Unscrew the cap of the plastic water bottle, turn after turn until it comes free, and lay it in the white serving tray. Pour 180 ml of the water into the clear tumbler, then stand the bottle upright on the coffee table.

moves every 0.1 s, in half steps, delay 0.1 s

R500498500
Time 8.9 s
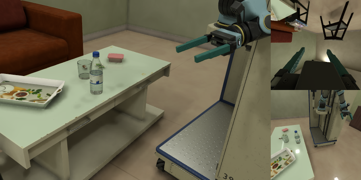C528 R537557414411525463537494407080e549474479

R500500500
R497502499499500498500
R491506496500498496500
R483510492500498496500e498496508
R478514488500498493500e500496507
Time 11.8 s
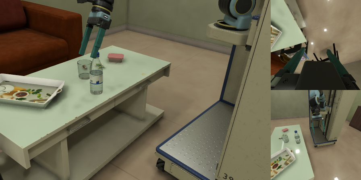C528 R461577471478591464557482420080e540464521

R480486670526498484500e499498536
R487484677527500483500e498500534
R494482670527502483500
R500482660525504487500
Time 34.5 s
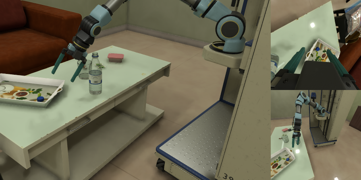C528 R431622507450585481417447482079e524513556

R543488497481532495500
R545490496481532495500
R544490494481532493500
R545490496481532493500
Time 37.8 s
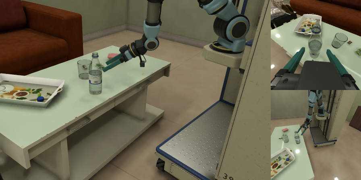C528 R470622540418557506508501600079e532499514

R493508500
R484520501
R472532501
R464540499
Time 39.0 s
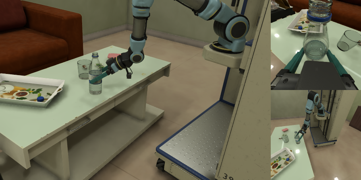C528 R454639541418557506508500600076e520516514

hold
R501498502500500500497
hold
R500498500500500500497
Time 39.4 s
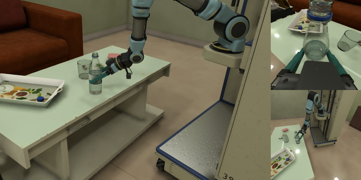C528 R454639541418557506508500600073e520516515

hold
R502498499500500500497
hold
R500498500500500500497
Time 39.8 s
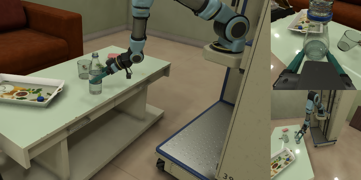C528 R454639541418557506508500600068e520516514

hold
R500498500500500500497
hold
R501500502500500500497
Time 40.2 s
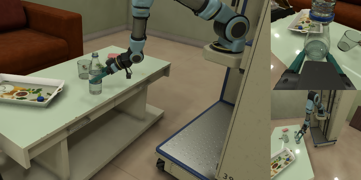C528 R454639541418558506508500600063e520516514

hold
hold
R501500502500500500497
hold
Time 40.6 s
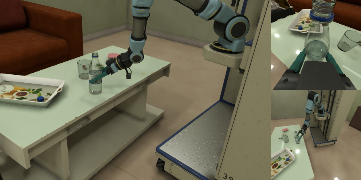C528 R454639541418557506507501600059e520516515

hold
R503500501500500500497
hold
R501500502
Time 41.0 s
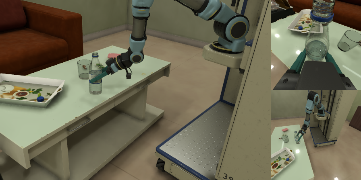C528 R454638541418557506507501600057e520516515

R501494502500500500497
R501488502
R500474500
R499464498498500501497
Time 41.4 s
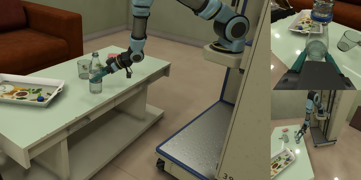C528 R455636541418557506507501600055e521514515

R497464499492500498500
R497472502486500497500
R493484504480500494500
R491494505474500492500
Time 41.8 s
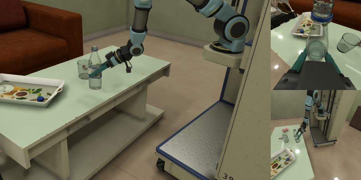C528 R454631541420560500508511599054e524507522

R489498505469500491500
R490502504466500490500
R491502505467500492500
R491502505467500492500
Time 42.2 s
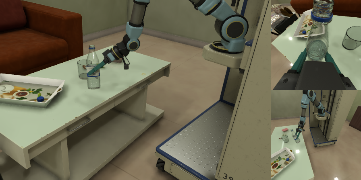C528 R451632542424563485510533594054e525506539

R490500504466500490500
R489500505466500490500
R490500506467500492500e507522573
R491500505467500492500e507524569
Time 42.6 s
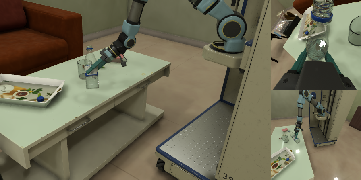C528 R449633544428563470513555583054e527509556

R490500504466498490500e507528569
R490498506466500490500
R490498506466500490500
R491498505467500492500
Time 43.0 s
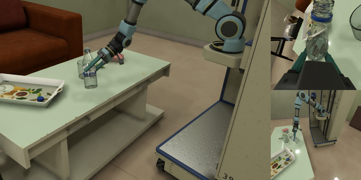C528 R447634545433558454517573566054e528516570

R491500505467500492500
R490498504466500490500
R493498507469500491500
R493498507474500492500
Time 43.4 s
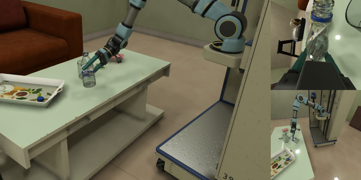C528 R444634547437549440523586545054e528524577

R494498506481500495500
R497496502487500498500
hold
hold
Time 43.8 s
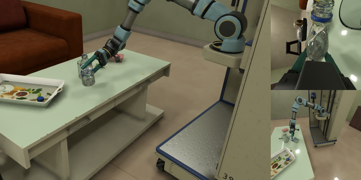C528 R444635547438545436525589538054e527528580

hold
hold
R503492498492500498500
R504488495482500494500
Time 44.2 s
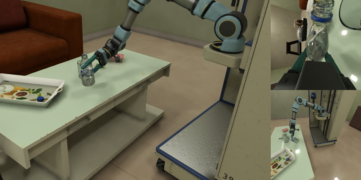C528 R444634547438544435525590536054e527528580

R504488495477500493500
R504486495472500493500
R502484496475500494500
R501482497480500494500
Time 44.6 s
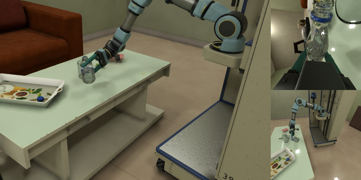C528 R444631546440534427531593518054e527532583

R502486499488500496500
R500492500494500499500
R500494500496500500500
hold
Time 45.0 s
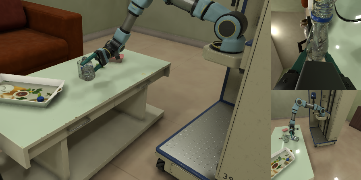C528 R444630545441531426532594513054e528534584

hold
R502494499
R502494499497500499500
R501494502
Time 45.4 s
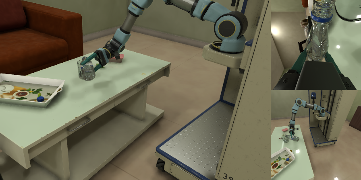C528 R444630545441530425532594512054e528534584

R501494502497500499500
hold
R500494500497500499500
hold
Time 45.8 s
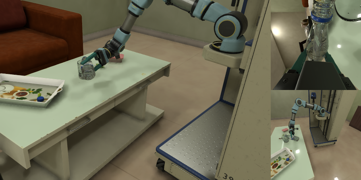C528 R444629546441529425533594511054e528534584

R502494499
R502494499498500501500
R500494500497500499500
hold
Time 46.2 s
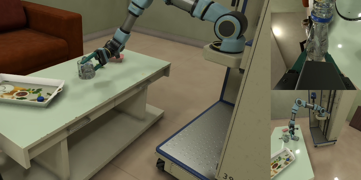C528 R444629546441528424533594509054e528534584

R500494500497500499500
hold
R503494501
R503494501498500501500
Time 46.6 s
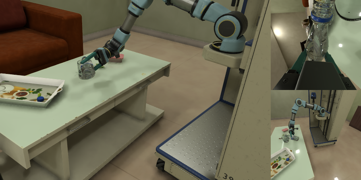C528 R444628546441528424533594508054e528534584

R500494500497500499500
R500494500
R500494500497500499500
hold
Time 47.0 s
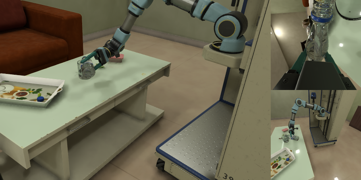C528 R444628546441526423534594506054e528534584

R502496499
R502494499498500501500
R500494500497500499500
R500494500
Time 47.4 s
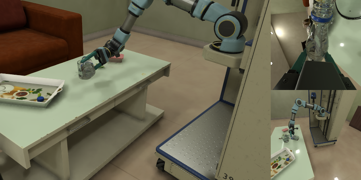C528 R444627546441526423534594505054e528534585

hold
R503496501498500501500
R501496502497500499500
hold
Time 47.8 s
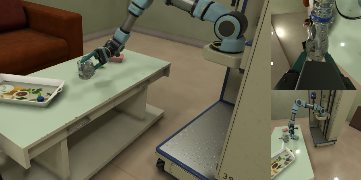C528 R444627546441525423535594504054e528534585

R500494500
R502494499498500501500
hold
hold
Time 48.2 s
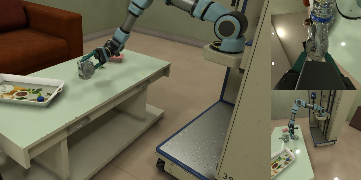C528 R444626546441524423534594503054e528534585

R500502500503500501500
R500506500508500502500
R502514499517500504500
R502520499523500507500e501488494
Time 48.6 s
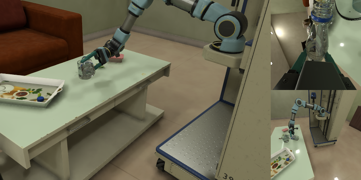C528 R444628546441528424533594509054e528533584

R501522502529500508500
R500520504531500509500
R499514503529500508500
R500510504526500508500
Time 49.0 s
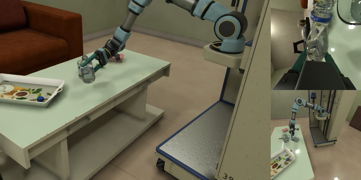C528 R444633546439540432527592530054e528530581

R499506503518500506500
R501502502511500503500
hold
R500498500
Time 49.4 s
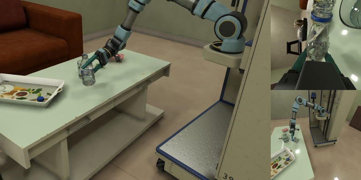C528 R444634547438545436525589539054e528527580

hold
hold
hold
hold
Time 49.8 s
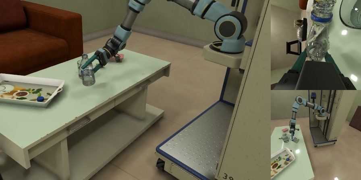C528 R444634547438545436525589538054e528527580

hold
hold
hold
hold
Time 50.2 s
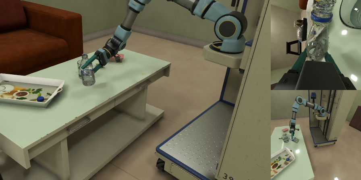C528 R444634547438545436525589538054e528527580

hold
hold
hold
hold
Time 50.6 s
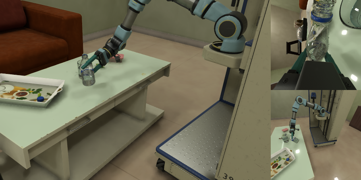C528 R444634547438545436525589538054e528527580

hold
hold
R502496499503500501500
R503496498508500502500
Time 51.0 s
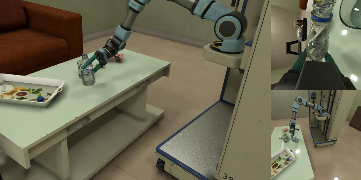C528 R444634547438546437525588540054e528527579

R507498496516500507500
R509498495523500507500
R509496495529500508500
R510496494532500511500
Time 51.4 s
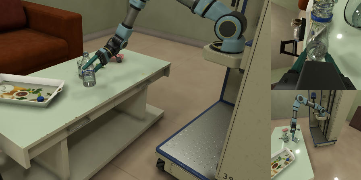C528 R446634546435553446520581556054e528521576

R510496494532500511500
R510494494533500508500
R510496494533500508500
R512496493534500510500
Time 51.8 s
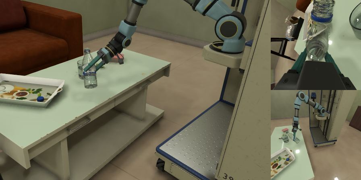C528 R448634545431560459516567572054e528513567

R511496495532500511500
R511494495534500510500
R511494495534500510500
R510494494532500511500
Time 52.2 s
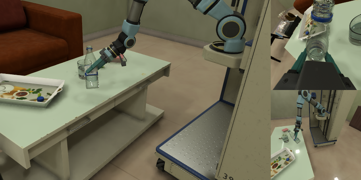C528 R450633543426563477511545589054e527508553

R511494495532500511500
R511492495534500510500
R511492495534500510500
R511492495534502510500
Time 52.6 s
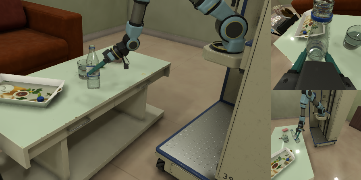C528 R452632542422562490508525597054e525506536

R511494495531502509500
R510498496529500508500
R508508498522500505500
R506518499515500505500
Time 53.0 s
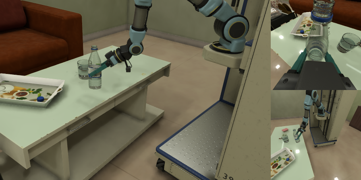C528 R454632541419558504508504600054e524508521

R503524498508500502500
R503526501
R500520500501500502500
R500516500
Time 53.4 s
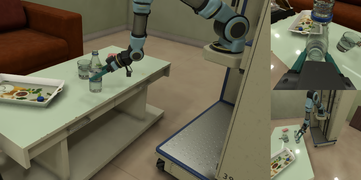C528 R454638541418557506507500600054e521514518

R502508499
R502502499
R502502499
hold
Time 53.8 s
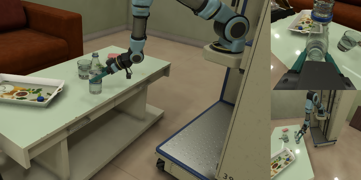C528 R454638541418557506507500600054e520515518

hold
R500498500
hold
hold
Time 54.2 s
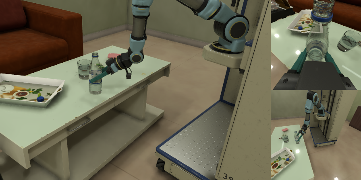C528 R454638541418557506507500600054e520515518

hold
R500498500500500500519
hold
hold
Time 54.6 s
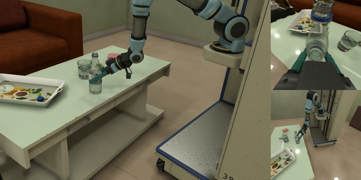C528 R454638541418557506507500600064e520515518

hold
hold
hold
R504496500500500500507
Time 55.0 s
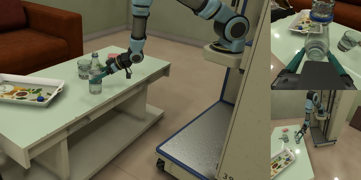C528 R454638541418557506507500600073e520515518

R512492500
R518482498
R528468497
R538456498
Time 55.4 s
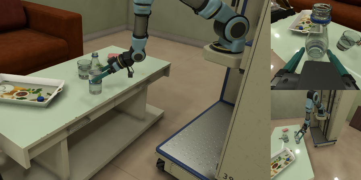C528 R458635540418557506507500600080e522511517

R543452497
R545452496
R547452497
R552454496
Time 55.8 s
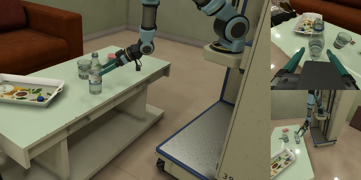C528 R468624540418557506508500600080e530500518

R559460497
R559468497
R543478497
R527486498
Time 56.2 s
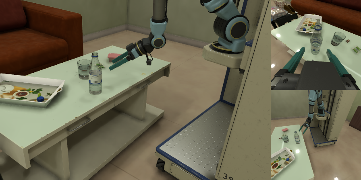C528 R480618539418557506508500600080e536493518

hold
hold
hold
hold
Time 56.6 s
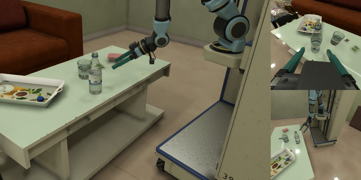C528 R481617539418557506508500600080e537492518

hold
hold
hold
hold
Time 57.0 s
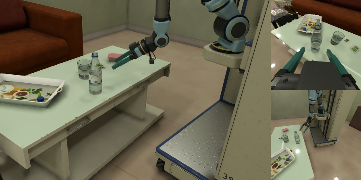C528 R481617539418557506508500600080e537492518

hold
hold
hold
hold
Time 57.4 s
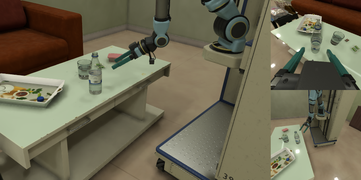C528 R481617539418557506508500600080e537492518

hold
hold
hold
hold
